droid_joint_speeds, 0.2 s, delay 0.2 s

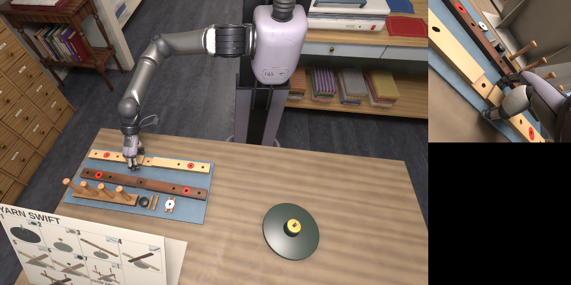R joints 120 115 52 101 -102 -46 -4, 374 -492 24, 0 0 -100, 99 -10 0, 58, tips 13 4 105, 20 75 106, 5 74 105, -9 34 56. Torso joints 777. Base. Camera 786 -155 756, -56 -7 -83, -6 100 -5

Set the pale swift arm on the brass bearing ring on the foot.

[0.00, 0.00, 0.00, 0.00, 0.00, 0.00, 0.00, 0.39, 0.000, 0.008, 0.000, 0.000, -0.007, 0.000, 0.000, -0.012, 0.000, 0.000, 0.000, 0.000, 0.000, 0.000, 0.000, 0.00]
